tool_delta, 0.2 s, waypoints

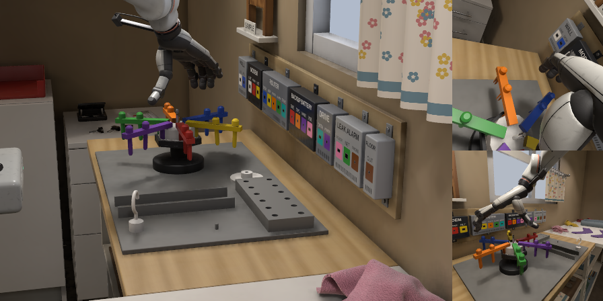R -126 407 1845, -2 100 -3, 42 3 91, 136, tips 21 -52 149, 29 184 148, 6 185 148, -18 186 143, -45 180 115. Base. Camera 583, 0 28 96, 100 0 0

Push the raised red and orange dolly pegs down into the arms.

R497504514499500523500t500500500i500500500m500500501r500500500 B500501500
